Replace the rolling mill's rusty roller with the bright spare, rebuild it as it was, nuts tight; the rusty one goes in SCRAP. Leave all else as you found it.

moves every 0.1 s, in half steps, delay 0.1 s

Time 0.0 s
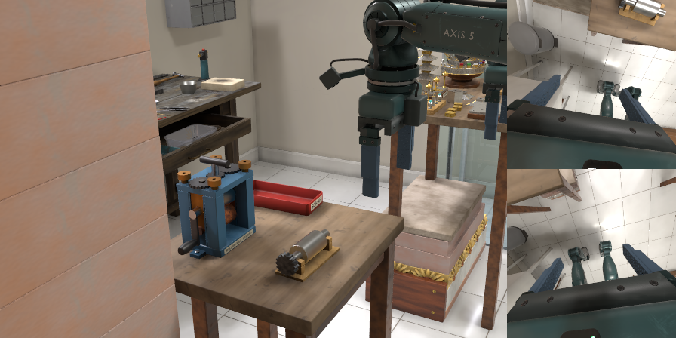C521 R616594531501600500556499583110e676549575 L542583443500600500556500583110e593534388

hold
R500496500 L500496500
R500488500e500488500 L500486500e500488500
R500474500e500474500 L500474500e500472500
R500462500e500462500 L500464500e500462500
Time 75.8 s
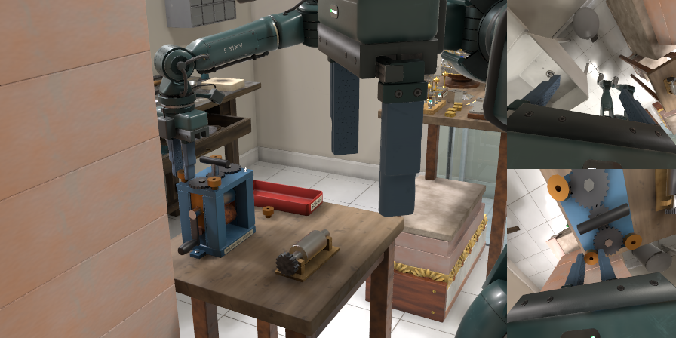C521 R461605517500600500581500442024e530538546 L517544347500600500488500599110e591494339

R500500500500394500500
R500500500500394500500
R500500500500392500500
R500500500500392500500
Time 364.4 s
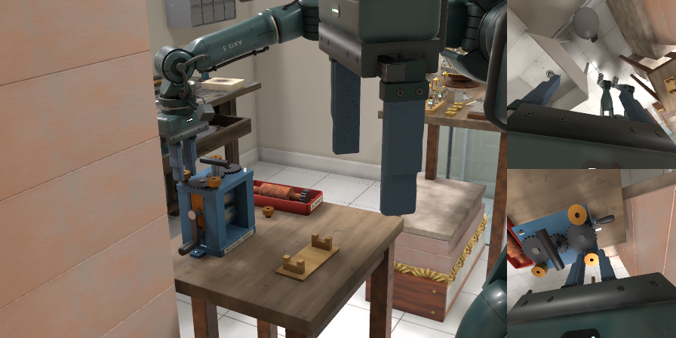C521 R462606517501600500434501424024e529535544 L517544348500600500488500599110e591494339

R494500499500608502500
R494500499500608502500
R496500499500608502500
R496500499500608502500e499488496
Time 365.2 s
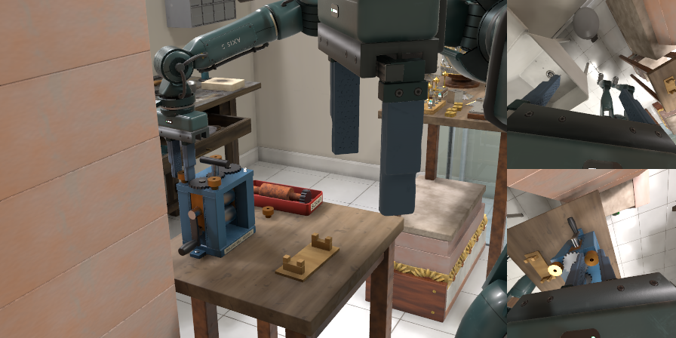C521 R461606517500600500422500563024e529532543 L517544348500600500488500599110e591494339

hold
hold
R500500500500498500510
R500500500500498500509
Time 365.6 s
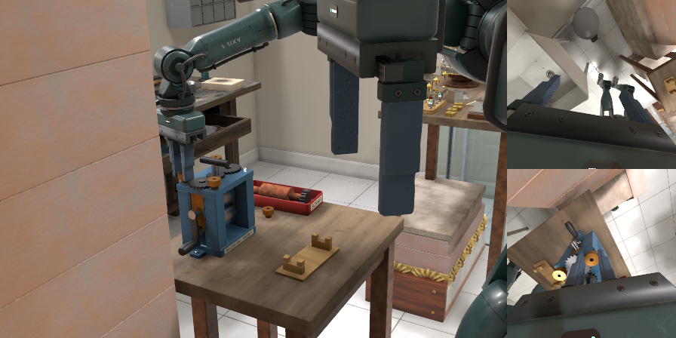C521 R461606517500600500435500576024e529532543 L517544348500600500488500599110e591494339

hold
hold
R500500500500494500500
R500500500500456500500
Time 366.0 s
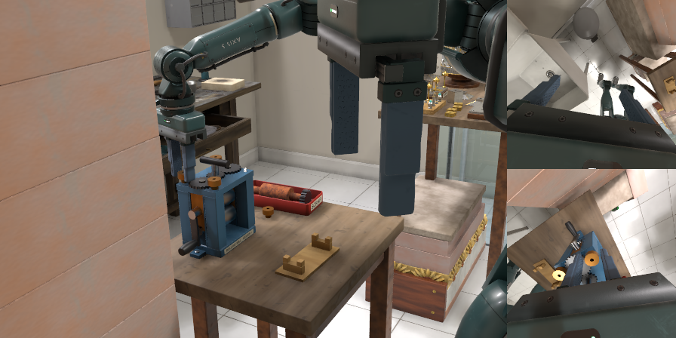C521 R461606517500600500435500576033e529532543 L517544348500600500488500599110e591494339

R500500500500414502500
R500502500500394502500
R500500500502392500500
R498500500502392500500
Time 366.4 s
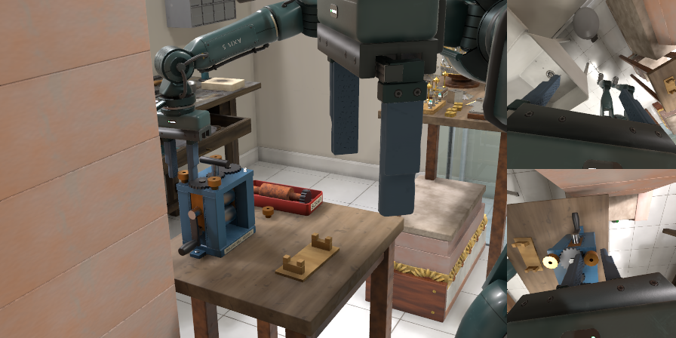C521 R461606517500600499405500531033e529533544 L517544348500600500488500599110e591494339

R500500500500392500500
R502500500500392500500e500502502
R500500502500392502500
R498500500500394502500
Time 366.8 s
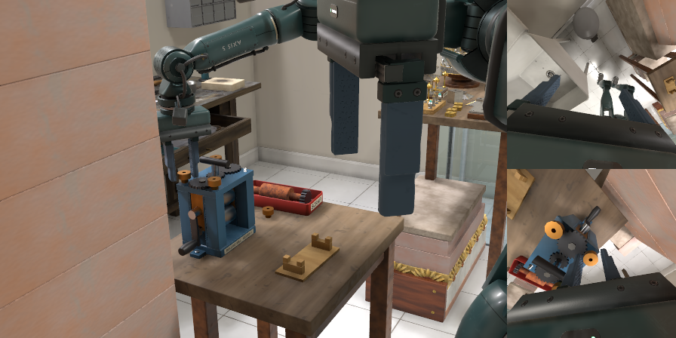C521 R461606517500600500413500451033e529534544 L517544348500600500488500599110e591494339

R500500500500394500500
R500500500502394500500
R500500500502394502500
R500500500500392500500
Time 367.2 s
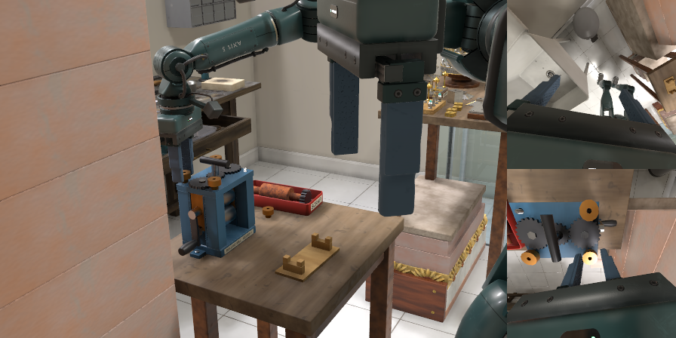C521 R461606517500600499466500406033e529536545 L517544348500600500488500599110e591494339

R500500500500394500500
R500500500500394500500e498498498
R500500500500392500500
R500500500500392502500
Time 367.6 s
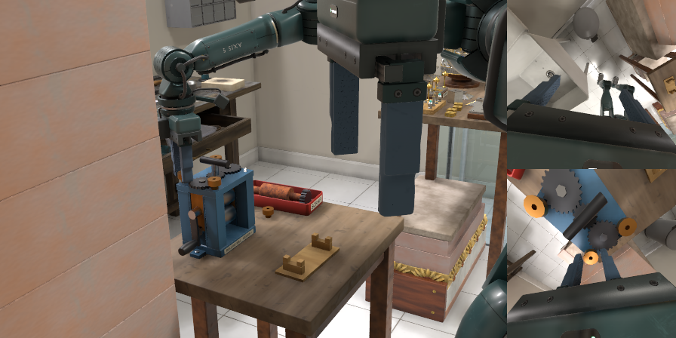C521 R461606517500600500554500416033e529536545 L517544348500600500488500599110e591494339

R500500500500394502500
R500500500500394500500
R500502500502392500500
R500500500500392500500
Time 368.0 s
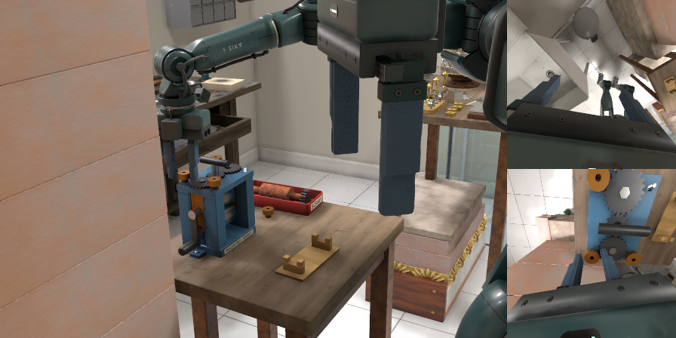C521 R461606517500600499599500483033e530537545 L517544348500600500488500599110e591494339

R500500500500394500500
R500500500500392502500
R500500500500392502500
R500500500502394500500e500498498
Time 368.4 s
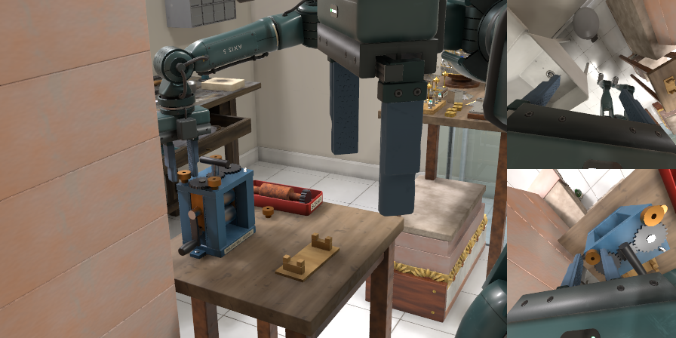C521 R461606517500600499579501561033e530539546 L517544348500600500488500599110e591494339

R500500500502392500500
R500500500500394500500
R500502500500400500500
R500500500500438500500
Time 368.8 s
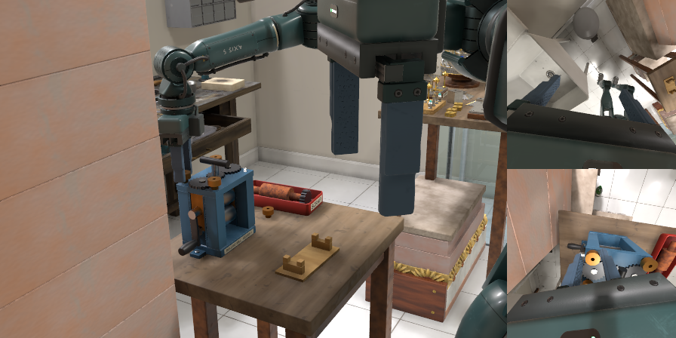C521 R461606517500600500509500600033e530539546 L517544347500600500488500599110e591494339

hold
R500500500500496500500
hold
hold
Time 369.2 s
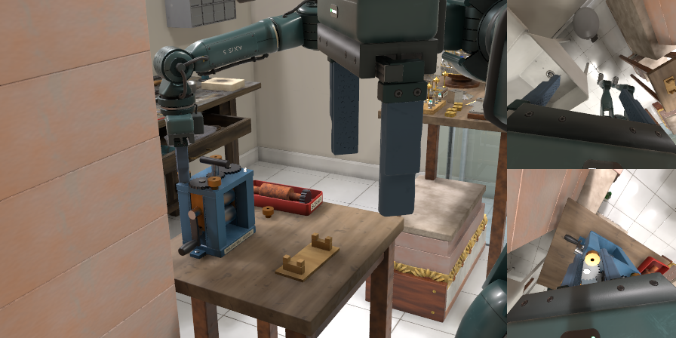C521 R461606517500600499481501598033e530540546 L517544348500600500488500599110e591494339

R500500500500502500467
hold
hold
hold
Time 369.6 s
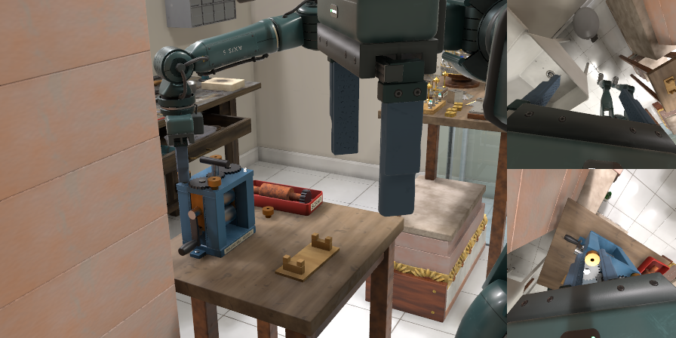C521 R461606517500600499482501598028e530540546 L517544348500600500488500599110e591494339

R500500498500506500500
R500500498500544500500
R500500498500586500500
R500500498500604500500e500492498
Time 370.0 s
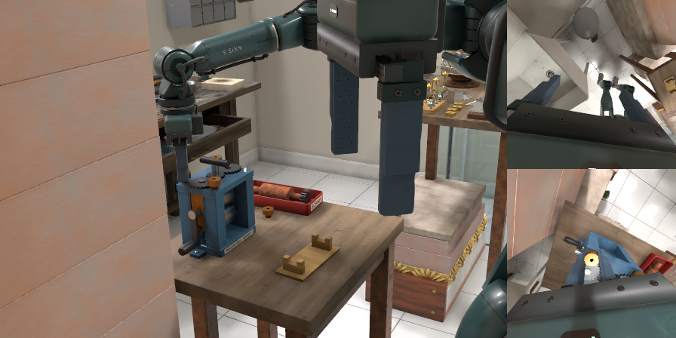C521 R461606517500600500497500600024e530540546 L517544348500600500488500599110e591494339

R500500498500608500500
R501500496498608500500
R501500496498608500500
R501500496498608500500
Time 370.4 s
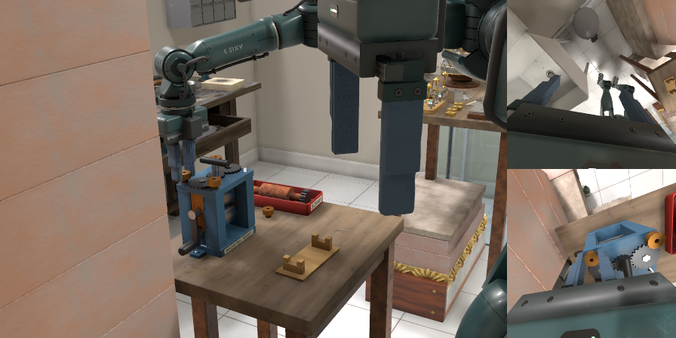C521 R461606518500600500562500578024e530538546 L517544348500600500488500599110e591494339

R499500494498608500500
R499500494498608500500e497490493
R497500493498606500500
R497500493498608500500
